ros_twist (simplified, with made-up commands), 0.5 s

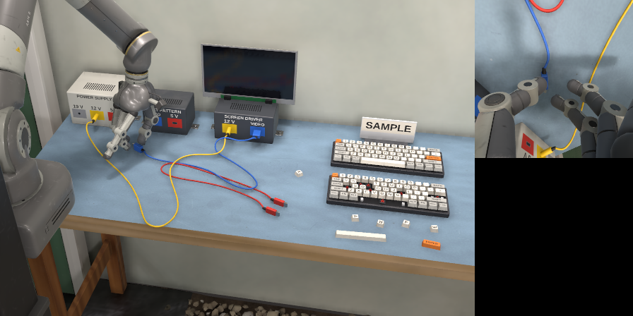R 575 -41 867, -13 7 -99, -88 45 14, 30, tips 0 -23 176, 30 121 160, 0 31 178, -30 6 176. Camera -733 -652 1822, 79 20 -58, 24 -97 0

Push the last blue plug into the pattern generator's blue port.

twist: {linear: {x: -0.001, y: -0.001, z: -0.007}, angular: {x: 0.00, y: 0.00, z: 0.00}}
gripper: {position: 0.031}
thumb: {thumb_x: 0.000, thumb_y: 0.000, thumb_z: 0.000}
index: {index_x: 0.000, index_y: 0.000, index_z: 0.000}
middle: {middle_x: 0.000, middle_y: 0.000, middle_z: 0.000}
ring: {ring_x: 0.000, ring_y: 0.000, ring_z: 0.000}
